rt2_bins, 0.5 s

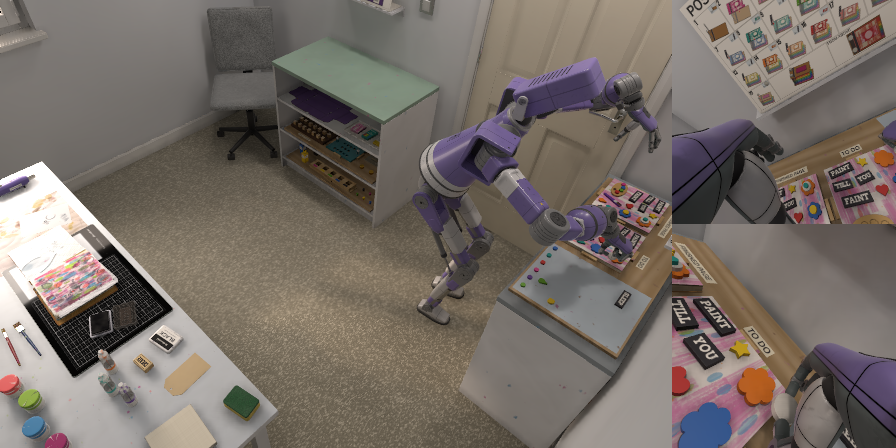R 577 -77 65, -1 0 -100, 98 18 -1, 16, tips 17 25 106, 17 68 108, 7 44 64, -10 42 58. L 477 162 399, 0 0 -100, -100 0 0, 96, tips 15 12 123, 21 -106 124, 4 -106 125, -13 -107 122. Base. Camera 321 -1618 1440, -37 59 -72, 84 54 1

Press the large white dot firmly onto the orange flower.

0 143 155 117 128 128 128 224 128 128 128 128 128 128 128 128 128 128 128 128 128 128 128 128 128 128 0 128 128 128 128 128 128 128 128 128 128 128 128 128 128 128
